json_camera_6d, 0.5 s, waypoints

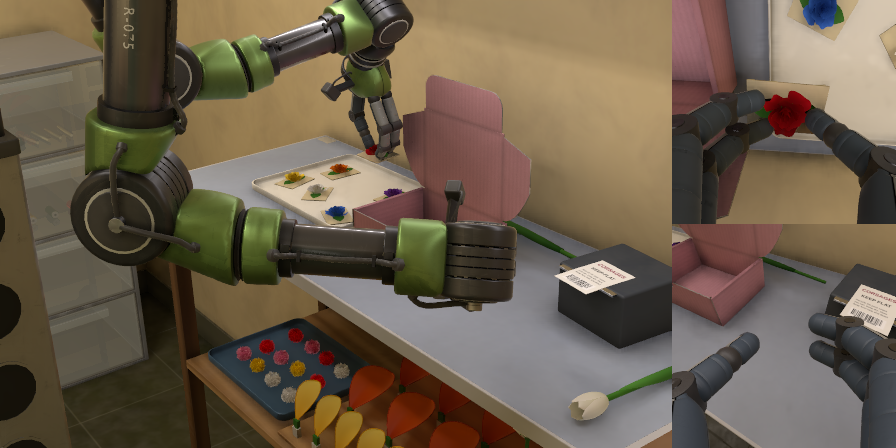R 172 39 1207, 43 2 90, 90 4 -43, 37, tips 0 -27 145, 12 26 147, -12 26 147. L 67 -129 1616, 16 90 41, -52 -28 81, 26, tips 0 25 145, 12 -23 146, -12 -15 146. Base. Camera 651, -4 -92 -40
{"right": {"position": [0.172, 0.039, 1.207], "rotation": [0.044, -0.999, 0.003, 0.900, 0.038, -0.434], "gripper": 0.037, "thumb": [0.000, -0.027, 0.145], "index": [0.012, 0.026, 0.147], "middle": [-0.012, 0.026, 0.147]}, "left": {"position": [0.067, -0.129, 1.616], "rotation": [-0.841, 0.344, -0.419, -0.516, -0.275, 0.811], "gripper": 0.026, "thumb": [0.000, 0.025, 0.145], "index": [0.012, -0.023, 0.146], "middle": [-0.012, -0.015, 0.146]}, "base": [0.000, 0.000, 0.000]}

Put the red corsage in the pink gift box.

{"right": {"position": [0.172, 0.039, 1.206], "rotation": [0.042, -0.999, 0.002, 0.900, 0.037, -0.434], "gripper": 0.037, "thumb": [0.000, -0.028, 0.145], "index": [0.012, 0.026, 0.146], "middle": [-0.012, 0.026, 0.146]}, "left": {"position": [0.108, -0.047, 1.432], "rotation": [-0.759, 0.508, -0.407, -0.554, -0.176, 0.813], "gripper": 0.011, "thumb": [0.000, 0.022, 0.144], "index": [0.012, -0.019, 0.145], "middle": [-0.012, -0.011, 0.145]}, "base": [0.000, 0.000, 0.000]}
